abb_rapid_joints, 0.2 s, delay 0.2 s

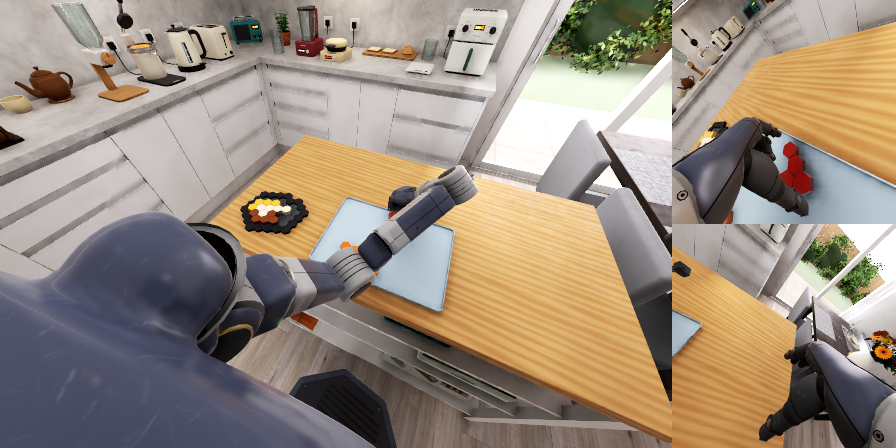R joints 55 90 -53 98 70 -98 34, 514 -270 1156, 0 0 -100, 100 0 0, 96, tips 15 -12 123, 21 106 124, 4 106 125, -13 107 122, -28 104 102. L joints -14 51 -8 60 -32 -105 77, 611 153 911, 1 1 -100, -38 -92 -1, 71, tips 15 12 123, 15 -105 124, 6 -44 74, -10 -40 66, -21 -39 59. Torso joints 578. Base. Head 35 50. Camera 97 43 1435, 52 38 -76, 58 -82 0
T_ROB_R: MoveAbsJ [55.2,89.8,-52.5,97.6,70.4,-97.9,34.1], vmax, fine, tool0;
T_ROB_R: g_MoveTo 96.0;
T_ROB_R: Set_thumb [14.9,-12.0,123.1];
T_ROB_R: Set_index [21.1,105.6,124.2];
T_ROB_R: Set_middle [3.9,106.3,125.3];
T_ROB_R: Set_ring [-12.5,106.7,121.6];
T_ROB_R: Set_little [-28.1,104.3,102.2];
T_ROB_L: MoveAbsJ [-14.4,51.3,-8.0,59.5,-32.5,-105.4,76.8], vmax, fine, tool0;
T_ROB_L: g_MoveTo 70.9;
T_ROB_L: Set_thumb [15.0,11.6,123.2];
T_ROB_L: Set_index [15.1,-105.0,123.9];
T_ROB_L: Set_middle [6.4,-43.6,73.9];
T_ROB_L: Set_ring [-10.0,-40.3,65.8];
T_ROB_L: Set_little [-21.0,-38.8,59.5];
Set_torso [577.9];
Set_base [0.0,0.0,0.0];
Set_head [35.4,49.7];

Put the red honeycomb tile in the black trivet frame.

T_ROB_L: MoveAbsJ [-14.4,50.5,-8.0,58.8,-32.4,-104.1,77.7], vmax, fine, tool0;
T_ROB_L: g_MoveTo 70.5;
T_ROB_L: Set_thumb [15.0,11.2,123.7];
T_ROB_L: Set_index [15.1,-105.1,124.2];
T_ROB_L: Set_middle [6.4,-43.7,73.5];
T_ROB_L: Set_ring [-9.9,-40.1,65.4];
T_ROB_L: Set_little [-20.6,-38.9,59.7];
Set_base [-0.2,0.0,0.0];
